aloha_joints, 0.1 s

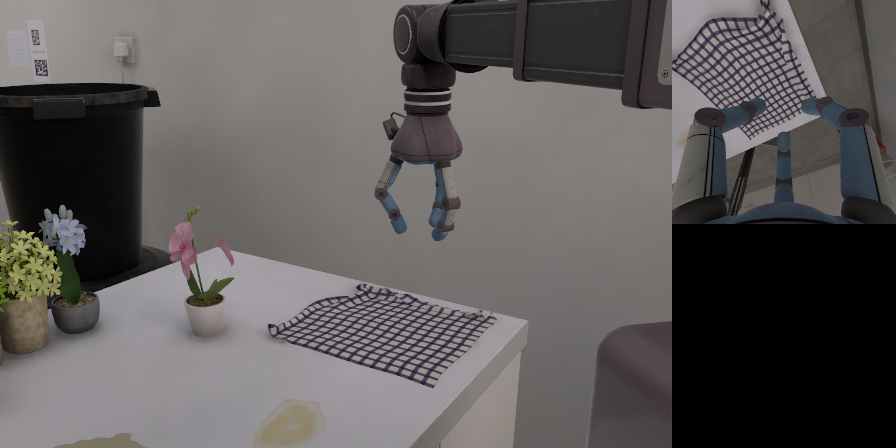R joints -8 125 125 -2 -89 113, 741 88 1118, 3 -3 -100, -26 -97 2, 47, tips 0 -32 146, 27 16 146, -27 16 146. Torso joints 884. Camera -77 369 1367, 94 -18 -28, -19 -98 0
[-0.137, 0.125, 0.125, -0.029, -1.547, 1.965, 0.33, 0.000, -0.032, 0.146, 0.027, 0.016, 0.146, -0.027, 0.016, 0.146, 0.884]

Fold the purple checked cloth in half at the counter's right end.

[-0.135, 0.125, 0.125, -0.029, -1.547, 1.964, 0.33, 0.000, -0.032, 0.147, 0.027, 0.016, 0.146, -0.028, 0.016, 0.146, 0.883]
